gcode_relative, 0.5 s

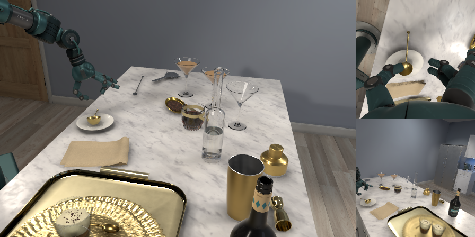R 493 104 103, 28 -17 -94, 92 -23 31, 51, tips 0 -35 132, 35 102 129, 12 35 135, -12 34 135, -35 100 132. Camera 89 -1104 645, 50 73 -46, 83 -55 3

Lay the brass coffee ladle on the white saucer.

G91 G1 X2.2 Y8.7 Z75.4 A-2.1 B-12.7 C7.9 S95.1
M100 (thumb) 0.0 -18.0 5.9
M100 (middle) 0.0 21.0 8.4
M100 (ring) 0.0 21.2 8.4
